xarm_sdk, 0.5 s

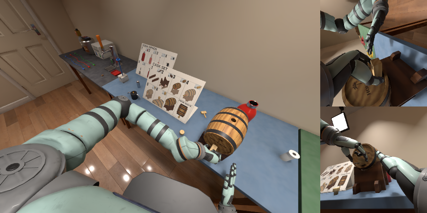R 273 -176 56, 77 63 -13, 52 -49 70, 25, tips 46 87 63, 22 121 81, 4 129 86. L 340 -140 130, 74 -32 -59, 41 91 3, 26, tips 13 -13 105, 13 -66 106, 5 -37 62. Base. Head 18 45. Camera 103 24 633, 63 22 -75, 31 -95 -2
right.set_servo_cartesian([272.7, -175.7, 55.9, 100.7, -44.9, 121.6])
right.set_gripper_position(265)
right.move_thumb(46.3, 87.3, 62.8)
right.move_index(22.3, 121.3, 80.8)
right.move_middle(3.8, 128.7, 85.8)
left.set_servo_cartesian([340.0, -140.2, 129.6, 177.4, 53.7, 153.7])
left.set_gripper_position(275)
left.move_thumb(12.9, -12.7, 104.8)
left.move_index(12.8, -66.0, 105.8)
left.move_middle(5.4, -36.7, 62.1)
base.move(0.0, 0.0, 0.0)
head.move(18.1, 44.9)

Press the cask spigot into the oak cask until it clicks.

right.set_servo_cartesian([272.6, -175.5, 55.9, 100.7, -44.9, 121.6])
right.set_gripper_position(270)
right.move_thumb(47.4, 86.8, 63.1)
right.move_index(22.3, 122.4, 79.9)
right.move_middle(3.6, 128.8, 85.6)
left.set_servo_cartesian([306.2, -125.6, 156.3, 177.3, 53.7, 147.2])
left.set_gripper_position(276)
left.move_thumb(13.0, -12.2, 104.8)
left.move_index(12.9, -66.0, 105.8)
left.move_middle(5.4, -36.8, 61.5)
base.move(0.0, 0.1, 0.0)
